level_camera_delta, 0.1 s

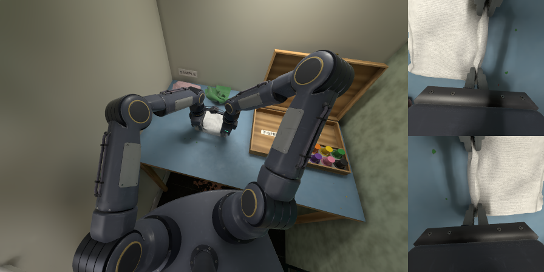R 103 679 456, -12 99 4, 26 0 96, 7. L -15 679 494, 11 99 -3, -26 0 -97, 5. Base. Head -15 57. Camera 706, 0 84 54, 100 0 0

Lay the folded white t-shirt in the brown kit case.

R501480504503501499497 L500481503503500499498 B500500500 E501500
